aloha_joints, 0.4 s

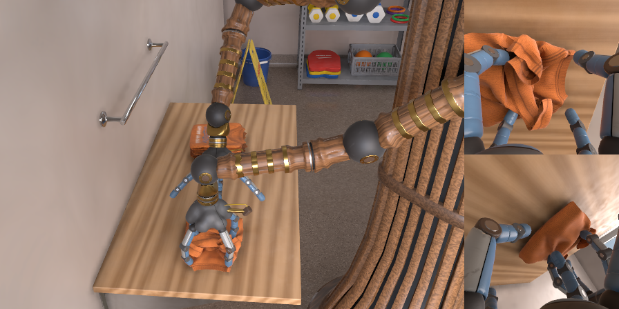R joints 93 81 -143 109 74 -18 -29, 429 -442 67, 34 37 -87, 58 64 50, 54, tips 0 -37 179, 146 0 157, 0 37 179, -146 0 158. L joints -68 43 44 49 -29 -83 -51, 550 -306 47, 1 1 -100, -5 100 1, 139, tips 0 79 179, 80 0 179, 0 -80 179, -80 0 179. Torso joints 546. Base. Camera 1083 544 1080, -48 -66 -57, -79 61 -3
[-1.190, 0.743, 0.768, 0.860, -0.510, -1.451, -0.892, 0.71, 0.000, 0.079, 0.179, 0.080, 0.000, 0.179, 0.000, -0.080, 0.179, -0.080, 0.000, 0.179, 1.618, 1.409, -2.501, 1.906, 1.293, -0.309, -0.507, 0.28, 0.000, -0.037, 0.179, 0.146, 0.000, 0.157, 0.000, 0.037, 0.179, -0.146, 0.000, 0.158, 0.546, 0.000, 0.000, 0.000]

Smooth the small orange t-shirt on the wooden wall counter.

[-1.184, 0.743, 0.777, 0.857, -0.492, -1.451, -0.905, 0.71, 0.000, 0.079, 0.179, 0.080, 0.000, 0.179, 0.000, -0.080, 0.179, -0.080, 0.000, 0.179, 1.611, 1.375, -2.488, 1.888, 1.244, -0.336, -0.468, 0.28, 0.000, -0.037, 0.179, 0.146, 0.000, 0.157, 0.000, 0.037, 0.178, -0.146, 0.000, 0.158, 0.546, 0.000, 0.000, 0.000]
